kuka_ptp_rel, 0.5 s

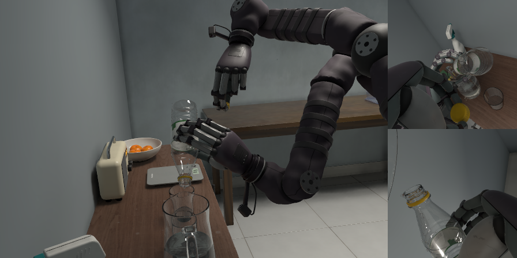R joints -16 49 28 121 -15 -95 -91, 603 166 1116, 98 10 17, -19 67 72, 49, tips 17 9 140, 21 73 141, 4 74 140, -12 72 136, -28 69 120. L joints -60 56 -49 49 -11 111 126, 590 15 1180, 14 -3 -99, 27 -96 7, 23, tips 15 -22 140, 23 -61 140, 6 -59 140, -9 -36 57, -23 -36 51. Torso joints 483. Camera 115 723 1358, 61 -74 -27, -78 -62 -6

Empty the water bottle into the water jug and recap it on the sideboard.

R: GRIP(34.3)
L: GRIP(7.8)
